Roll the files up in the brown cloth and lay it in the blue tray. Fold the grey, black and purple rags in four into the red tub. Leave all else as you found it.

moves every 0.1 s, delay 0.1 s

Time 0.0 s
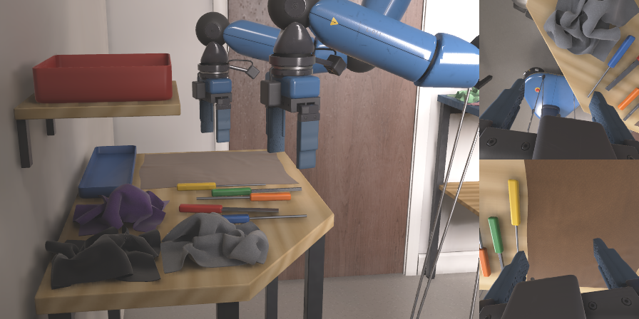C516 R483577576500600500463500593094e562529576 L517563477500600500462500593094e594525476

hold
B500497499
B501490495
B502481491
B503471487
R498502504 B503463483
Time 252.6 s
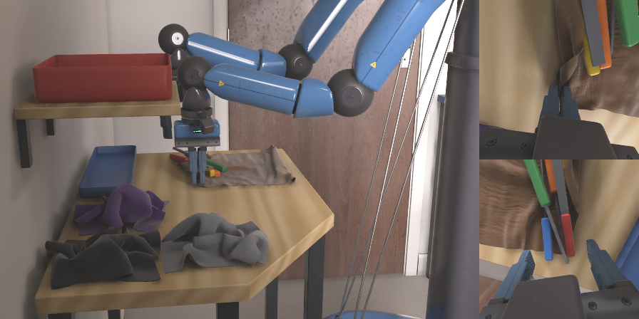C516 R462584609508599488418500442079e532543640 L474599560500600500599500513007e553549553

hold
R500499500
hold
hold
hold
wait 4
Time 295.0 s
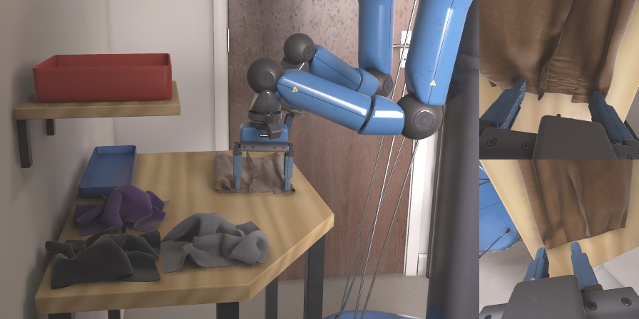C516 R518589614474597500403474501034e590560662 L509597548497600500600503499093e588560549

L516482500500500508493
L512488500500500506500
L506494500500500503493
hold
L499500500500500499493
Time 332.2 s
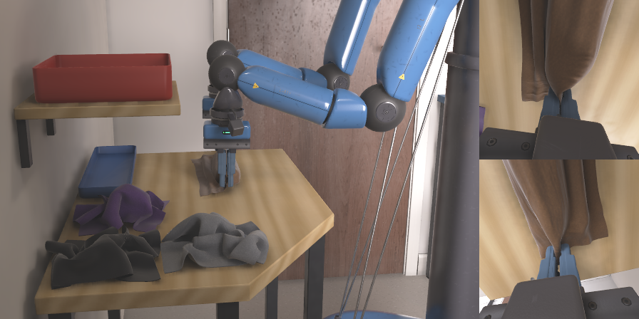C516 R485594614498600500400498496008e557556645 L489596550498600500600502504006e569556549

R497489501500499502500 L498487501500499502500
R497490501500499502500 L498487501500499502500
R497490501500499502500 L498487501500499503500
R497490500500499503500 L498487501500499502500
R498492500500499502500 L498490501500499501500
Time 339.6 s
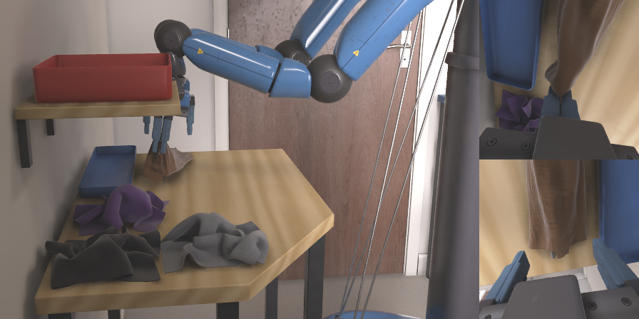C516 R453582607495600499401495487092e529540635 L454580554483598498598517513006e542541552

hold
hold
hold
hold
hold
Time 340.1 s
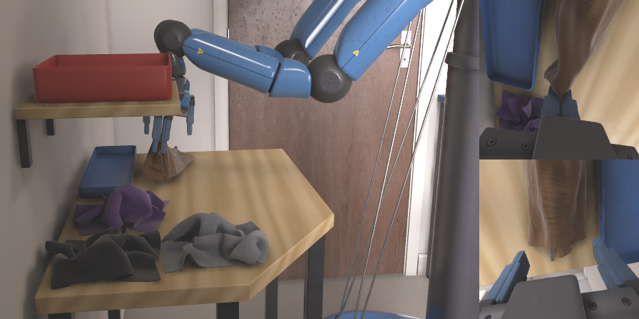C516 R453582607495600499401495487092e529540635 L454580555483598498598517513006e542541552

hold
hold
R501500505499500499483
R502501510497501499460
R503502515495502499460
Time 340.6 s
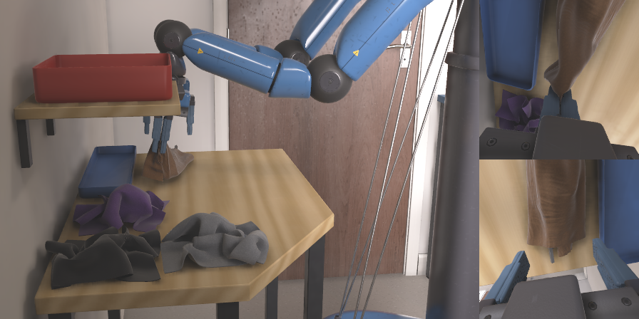C516 R453582608495600499401495487092e529540636 L454580554483598498598517513006e542541552

R504502519494502499460
R504503521494502499460
R504504521494502498460
R503508519496501497460
R502511517498501497460
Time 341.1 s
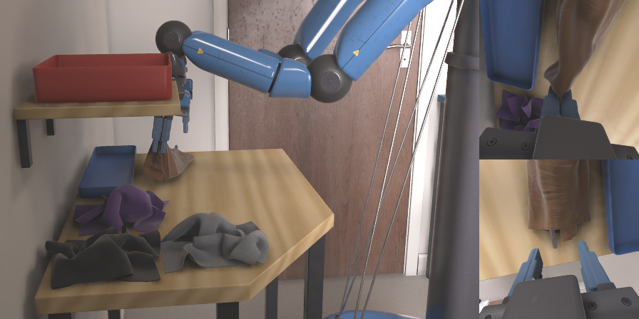C516 R455584618498599488400497491052e532544643 L454580555483598498598517513006e542541552

R502511513499501498460
R501509509500500499500
R501507504500500499500
R501506501
R500508500
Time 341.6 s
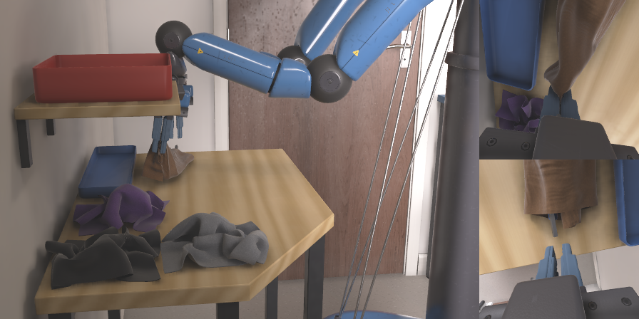C516 R456590624501599486400500492004e533545647 L454580555483598498598517513006e542541552

R500511500
R501512500
R501512500
R500511498
R501510495
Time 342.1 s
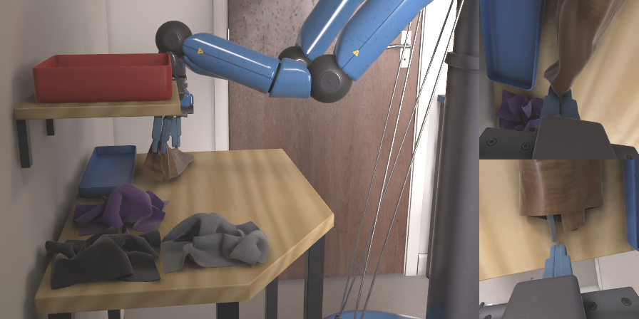C516 R456596624501599486400500492000e533545647 L454580555483598498598517513006e542541552

R501506491
R501503489
R501501488
R501500487
R501500487
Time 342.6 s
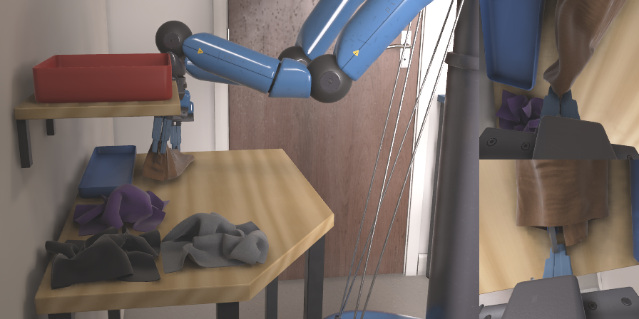C516 R456599619501599486400500492000e533545645 L454580555483598498598517513006e542541552

R502500488
R502499488
R501499488
R501500490
R501500493
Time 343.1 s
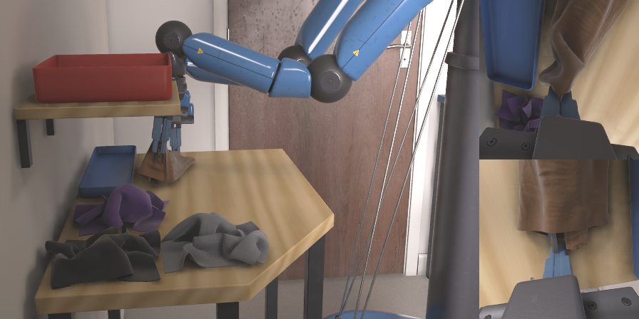C516 R457599613501599486400500492000e533544642 L454580555483598498598517513006e542541552

hold
hold
hold
R500497503 L502501497
R500495506500500500507 L504502494500500499500
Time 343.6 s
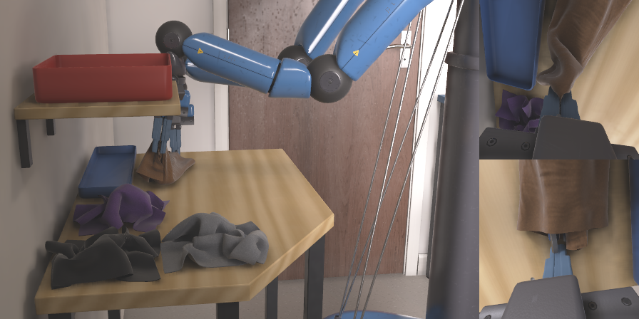C516 R457599611501599486400500492000e533544641 L454580555483598498598517513006e542541552

R500491508499500500500 L506504491
R500487509498500501525 L508505488500499498500
R500485506496500501500 L509506487
R500483501495500501534 L509507488501499498500
R500483496495500502500 L510508490501499498500
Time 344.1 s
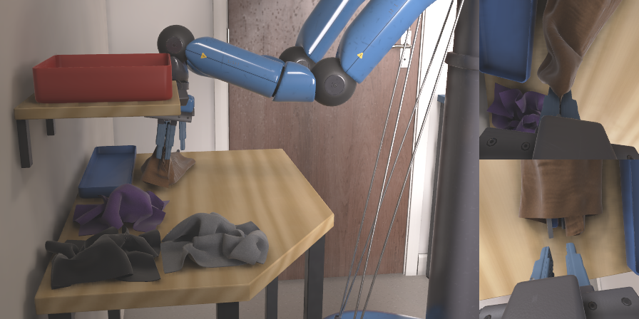C516 R457594614500598482400499492025e534545644 L457582549485599498598515514006e544543550

R500484492495500502538 L511509491500499498500
R499487489497500501500 L511510492500499498500
R497490487498500501527 L511510493500498498500
R497493488 L511510494500498498500
R499495491 L512511494500499498500
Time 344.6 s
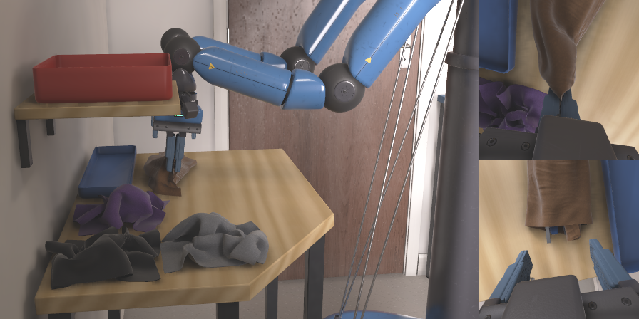C516 R456586610497597475400495493090e534545643 L463588544489599498598511516006e548546548

R500498495 L512511495500499498500
L512510496500499498500
L512511497501499498500
L511511498501499498500
L510509499500499498500
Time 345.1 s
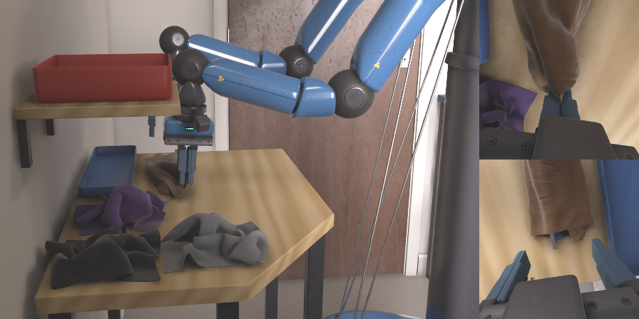C516 R456585607497597475400495493090e533544642 L469594542493600499598507519006e552549547

L507506499
L504503500
hold
hold
hold
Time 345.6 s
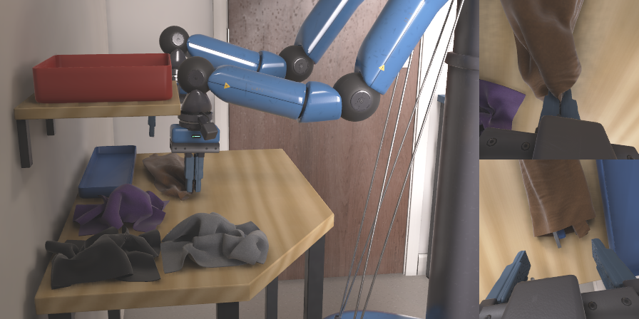C516 R456585607497597475400495493090e533544642 L473597542495600499598505519006e555550547

hold
L500499500500499500512
hold
L500500500500500500500
hold
L500499500500500500518
L501499500
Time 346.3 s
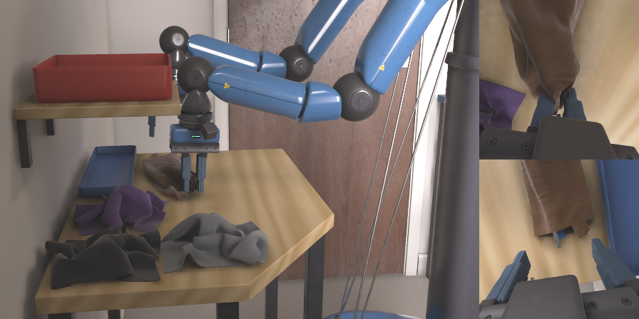C516 R456585607497597475400495493090e533544642 L473597542495600499598505520025e555550547

L502500500
L502499500
L501497500
L500494499501500500500
L500490499502500501500
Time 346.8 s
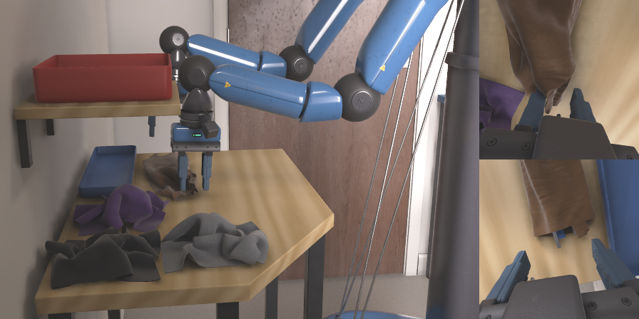C516 R456585607497597475400495493090e533544642 L473596542495600499598505520036e555550547

L500485499503500502500
L501482498504501502500
L499482496507501502500
L497484495511501503503
L495487493513501504500
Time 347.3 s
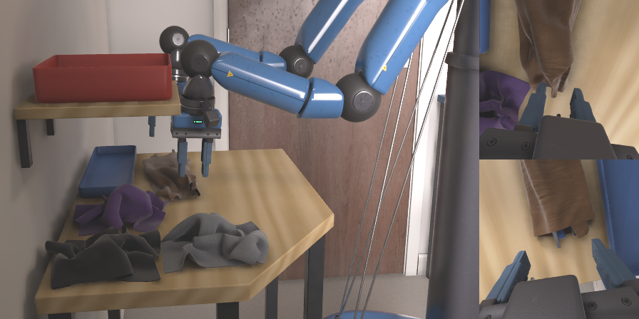C516 R456585607497597475400495493090e533544642 L473588540491599509598507520036e555550545

L494491493513501504504
L495493494511501503500
L496495496508500502500
L498497499504500501500
L500499500
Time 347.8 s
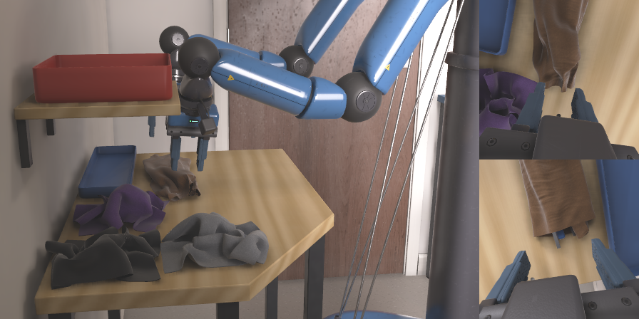C516 R456585607497597475400495493090e533544642 L470583537486595528598509520040e554549539

hold
hold
R497500495502499501493 L498502501498499499500
R493501489503498502500 L496503501496499498496
R489502483504497502500 L494504502495498497500
R486503478505496502500 L492506502493497497494
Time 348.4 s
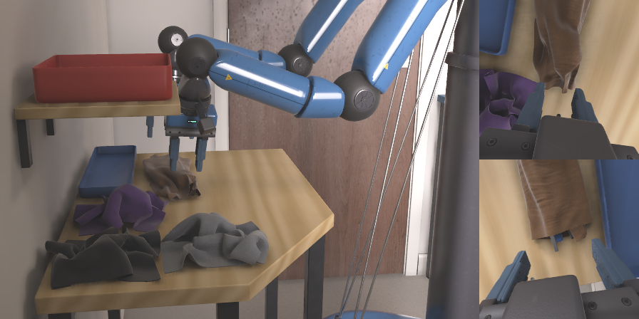C516 R454585605496597477401494491090e532543641 L469584537487596526598508520040e552548539

R485503476506496503493 L491507502492497497500
R485503476506496503500 L491506502492498497497
R485503477506496503493 L491505502492498496500
R486502478506496503500 L492505502492497496500
R488502482504497502493 L494503502494498498500
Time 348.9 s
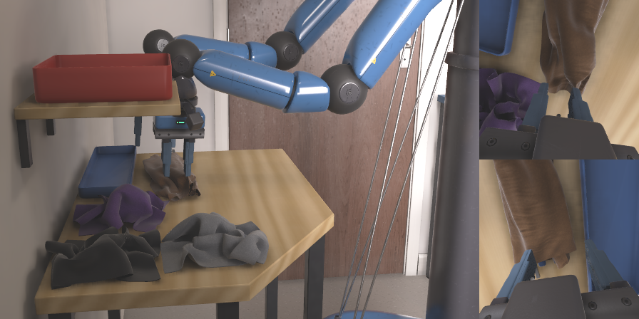C516 R446587592493599488402491482070e523533631 L464588538493599511597504524031e547545542

R491503486503498502500 L496504501496499498500
R495511492504499501493 L497511501496499497500
R498520496504500500500 L498519501496499497500
R498522498503500500493 L499521501497500498500
R498519499502500500500 L499518500498500498500
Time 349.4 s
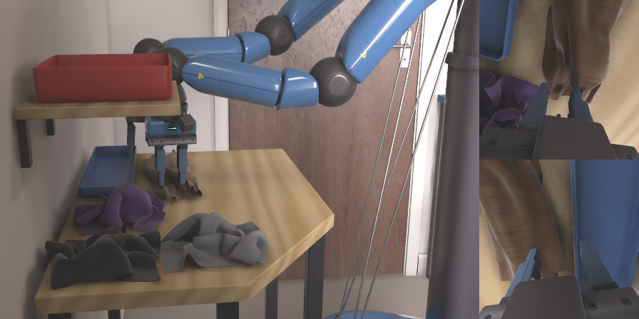C516 R442593586492600496403491478056e518524623 L462594539498600502596501527031e542542545

R501518500502501500493 L499512500
R503519502 L498508500500500500493
R503517502500500500493 L498505500
R504517502
R506517502500500496493
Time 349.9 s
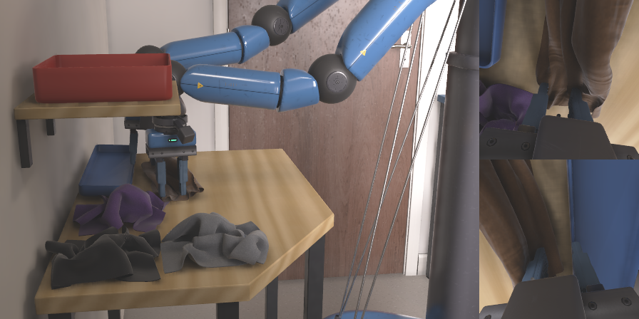C516 R440595585488599498403488479036e515519621 L462598539499600500596501527031e541541545

R508517503 L500503500500500499493
R510517503500500496493
R511517503 L500501499500500500493
R509517503500500496493
R505515503 L498502500500500500496
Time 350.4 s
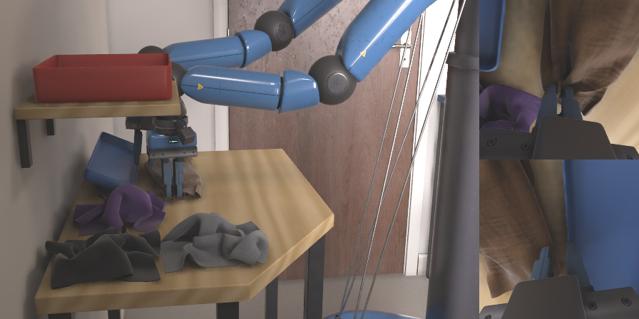C516 R442595585488599498403488479022e517522622 L463599539500600500596500527010e542542545

R500506502500500497494
L499501500500500499497
R502504501500500499497 L500501500
hold
R504505502500500498497
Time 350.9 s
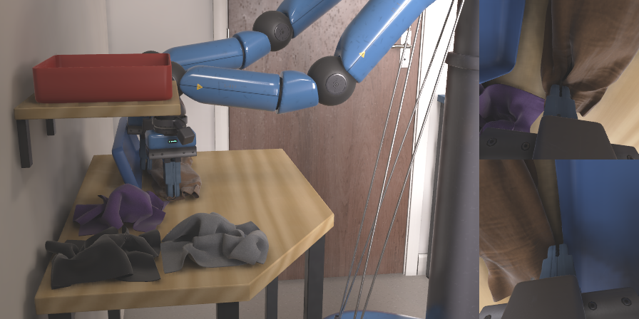C516 R442598585490599498403490479002e517522622 L463599539500600500596500527002e542542545

hold
R504505502
hold
R502502501
R500500501500500499500
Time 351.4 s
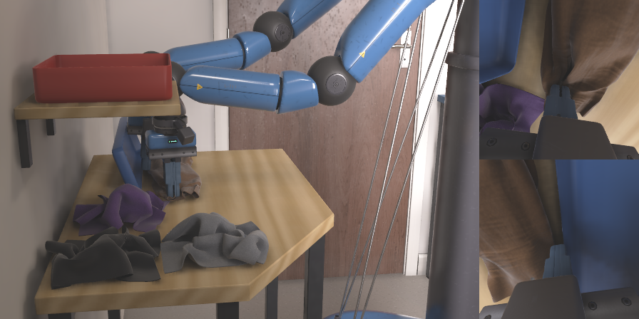C516 R442598585490599498403490478000e517522622 L463599539500600500596500527002e542542545

R499499501
R498498501499500500500
R497497500499500501500
R497497500
R497498500500500501500
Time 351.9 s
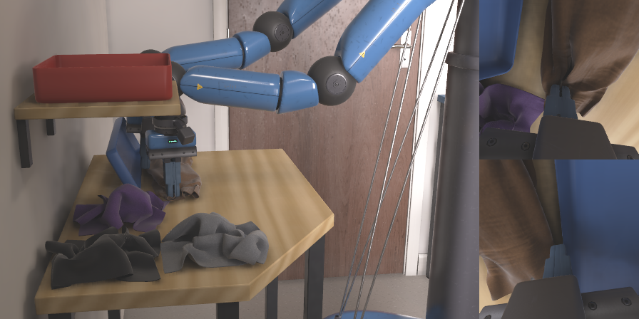C516 R441597585489599497403489479000e517522622 L463599539500600500596500527002e542542545

R497498500
R498499500500500501500
R498499500
R498499500500500501500
R498499500
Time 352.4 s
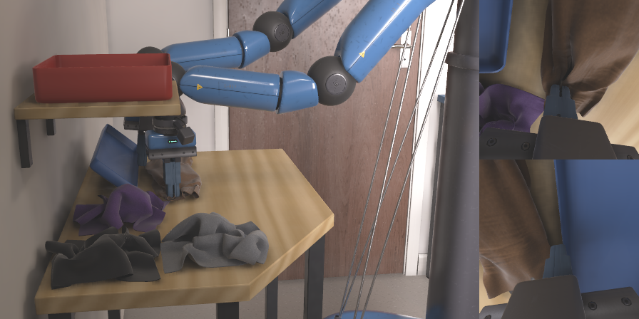C516 R439596585487599497403487478000e517522622 L462599539500600500596500527002e542542545

R498499500
R498499500499500501500
R497499500
R497498499
R497497499500500501500
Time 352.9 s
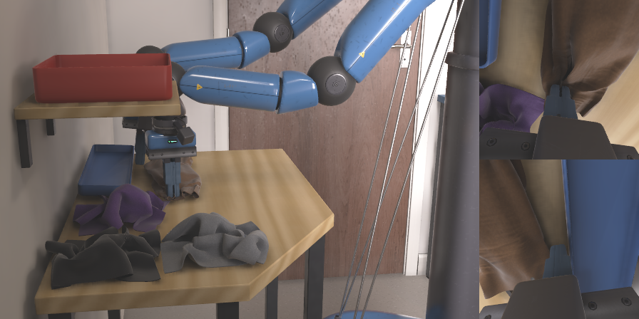C516 R438595585486599497403485479000e517522622 L462599539500600500596500527002e542542545

R497498499
R498499500500500501500
R498498500500500502500
R499497500
R500495500
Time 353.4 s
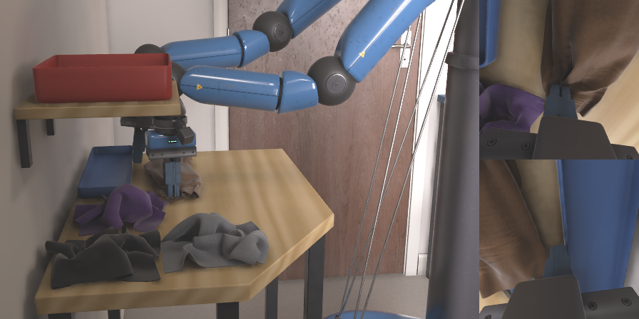C516 R437594585483599496404483479000e517522622 L462599539500600500596500527002e542542545

R502492500
R504489500
R503492500
hold
hold
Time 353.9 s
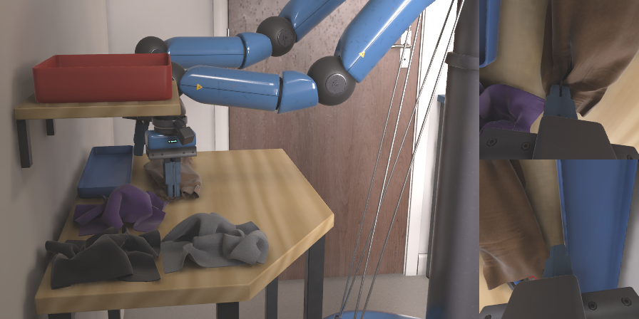C516 R438589585483598496404482479000e519525623 L463599539500600500596500527002e542542545

hold
hold
hold
R499500500
hold
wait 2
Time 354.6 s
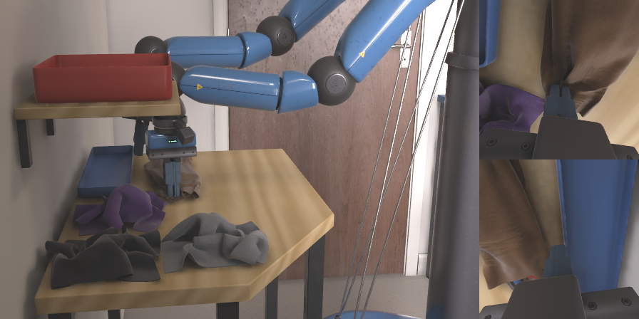C516 R438589585483598496404483479000e519525623 L462599539500600500596500527002e542542545

R504502504500500498518
R509504508500499496500
R511504509501499495500
R510505509501499496500
R505508506501499497500
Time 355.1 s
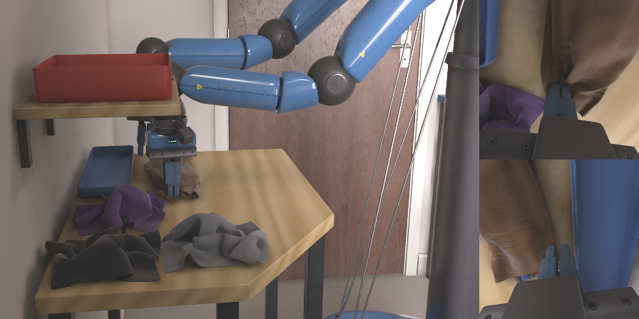C516 R441591588488599497403488477015e520527625 L462599539500600500596500527002e542542545

R502512502
R499513500500500499500
R499514500
R499510500
R500508500
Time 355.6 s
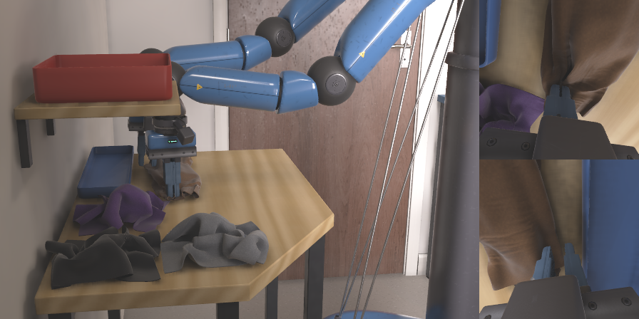C516 R442598589491600498403491477018e518526625 L462599539500600500596500527002e542542545

R500506500
R500503500
R500502500
hold
R500501500500500499500
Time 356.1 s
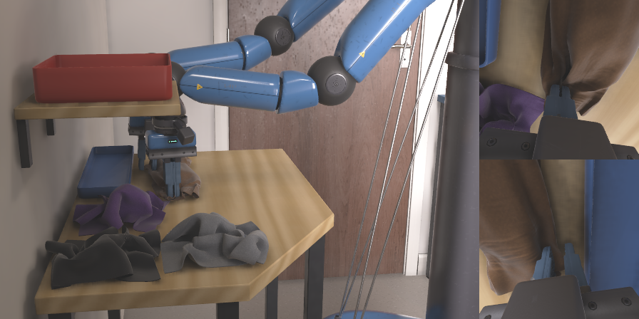C516 R442600589491600498403491477018e518525625 L462599539500600500596500527002e542542545

hold
hold
hold
R500500500500500500494
R501500500
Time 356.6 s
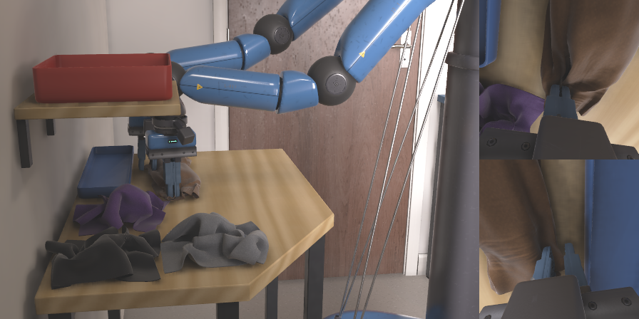C516 R442600589492600498403492477018e517524624 L462599539500600500596500527002e542542545

R501501500500500500493
R502501500
R502500500500500500496
R502500500
R501501500501500500497
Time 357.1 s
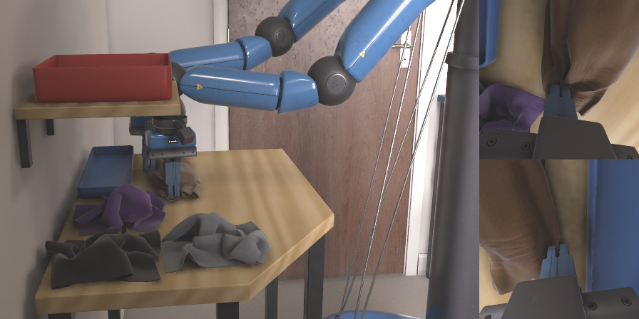C516 R443600589492600497403492477004e518525625 L462599539500600500596500527002e542542545

R500500500
hold
hold
hold
R501495501 L501497501500500501500
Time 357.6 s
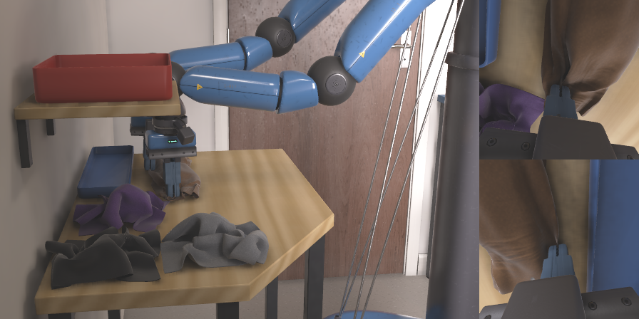C516 R443600589492600498403492477002e519526625 L462599539500600500596500527002e542542545

R502488501499500501500 L503492501500500502500
R503481501 L504485501499500503500
R506476501500500501500 L505479502499500504500
R509474502500500502500 L506477502499500505500
R512476503500501503500 L508479502498501505500
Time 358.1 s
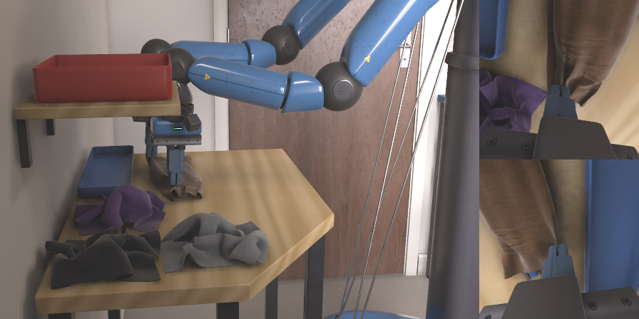C516 R445590590490599497403490477002e522531626 L464592540495600499596506527002e546544546

R514478503499501503500 L509480502498501505500
R516479504499500503500 L510481503499501505500
R517481504499500504500 L512481503499501505500
R519483504499501504500 L514483503499502505500
R521485505499501504500 L516485503499502505500
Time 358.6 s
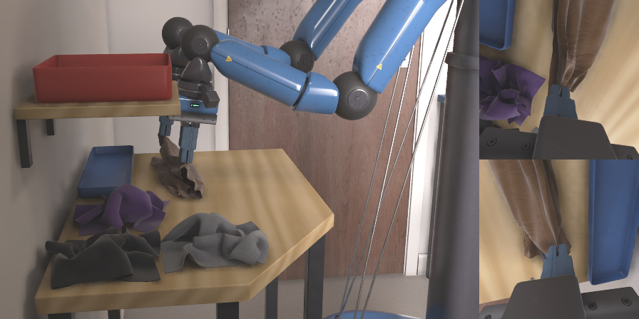C516 R454579592482598496404482478002e532540630 L470581541484599496596516524002e554549547

R522487505500501504500 L517487503499502505500
R523490506500502504500 L519490504498502505500
R524493506499502504500 L520492504498502505500
R525494506499501504500 L520494504499502504500
R524495505499501504500 L520496504500502504500
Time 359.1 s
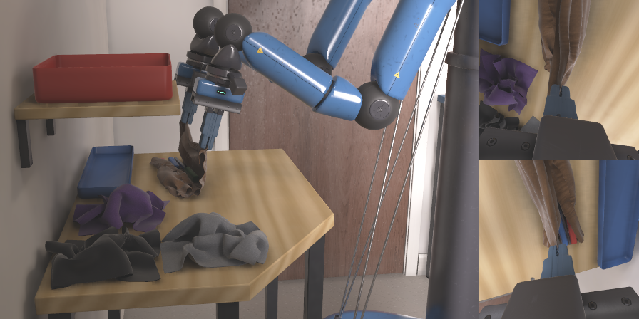C516 R467573595474596495405474481002e544548634 L480574543474596494594526520002e565555548

R519496504499501503500 L516497503500502504500
R514497503500501502500 L512498502
R507498502 L506499502499501501500
hold
L500500500500500500500
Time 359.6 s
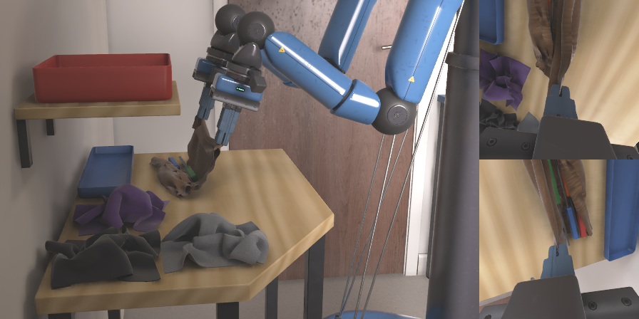C516 R475571597470595495406469483002e552553637 L487573545470595494594531517002e574557549

hold
hold
hold
R505503501 L504503501
R510507502500500501500 L508506502
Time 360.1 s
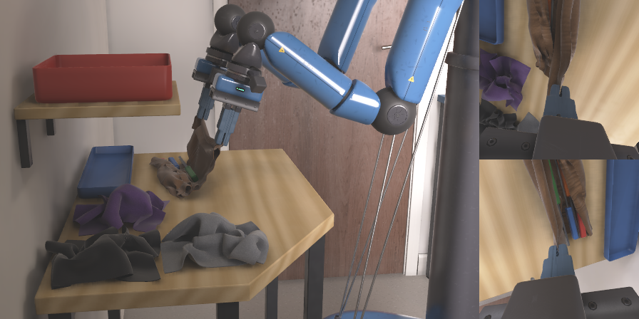C516 R475571597470595495406470483002e552553637 L487573545470595494594531517002e574557549

R516511504 L513509504500501501500
R521513505500501501500 L517511505
R523514506 L519513505
R522514506499501501500 L519513505500501501500
R521516506 L518514505
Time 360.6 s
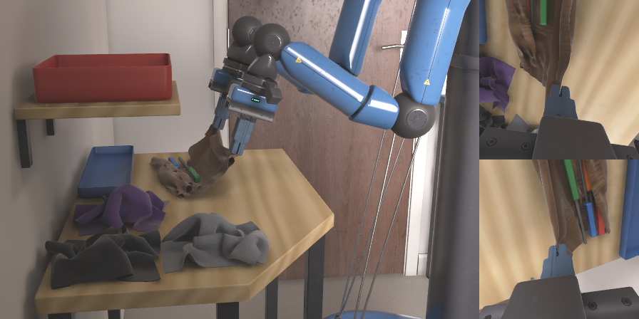C516 R485578599468595495407468484002e562557642 L495580547469595495593532516002e584559549

R520517506 L517515505500501501500
R520517507500501501500 L517515506
R520517507 L517514506500501501500
R520517507500501501500 L517514506
R520515508 L517514507
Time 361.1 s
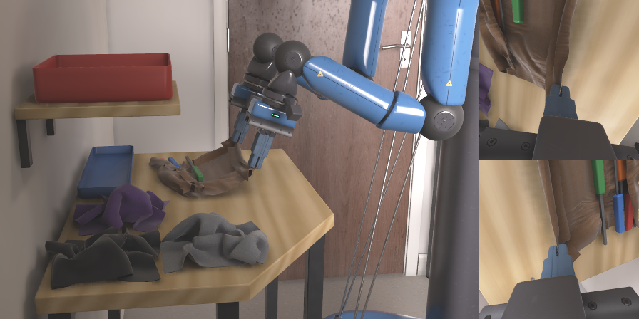C516 R496587603467594495407467485002e575560650 L505588550467594495593533515002e598560549

R521513508500501500500 L518513507500501500500
R523513509500501500500 L519512507
R524511509500501500500 L519510508500501501500
R523509509500501500500 L519508508
R518507507 L516506507500501500500
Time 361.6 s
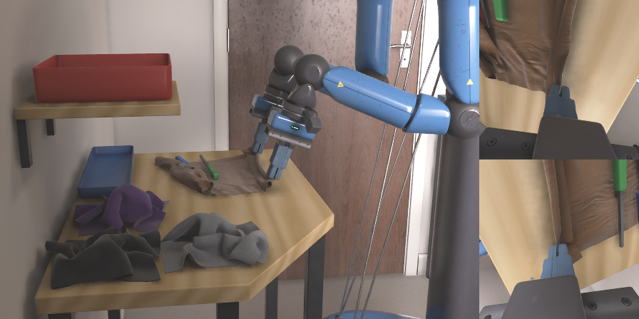C516 R508594608466594495407466487002e587560659 L515595554466594496593534513002e611560547

R513505505 L511504505
R507502502 L506503502
hold
hold
hold
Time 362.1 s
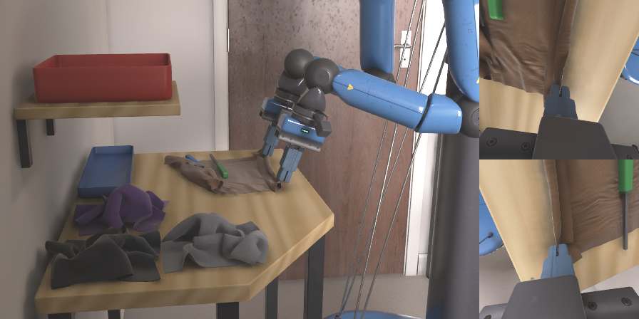C516 R513596610466594495407466488002e592560663 L519596556466594496593534512002e616558546

hold
R500500501500500500518 L500499500500500500518
R501500501 L501500500
R503500500500500500526 L503500501500500500526
R504498500 L504498501
R504495500 L504495500
